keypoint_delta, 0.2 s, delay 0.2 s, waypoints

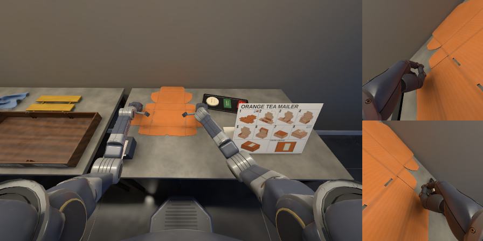R 136 663 592, 16 95 26, 2 -27 96, 0, tips 33 78 94, 28 106 124, 5 40 64, -9 37 59, -22 37 54. L -310 662 601, -15 95 28, -2 28 -96, 0, tips 32 -78 95, 28 -106 124, 5 -40 64, -10 -38 59, -22 -38 54. Base. Head 0 52. Camera 1483, 0 78 62, 100 0 0

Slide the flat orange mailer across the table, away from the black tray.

R498528499499500500499500500t500500500i501505498m500499500r500500500l500500500 L502527500501499499501500499t500499500i501496498m500499499r500500499l501501501 B499500500
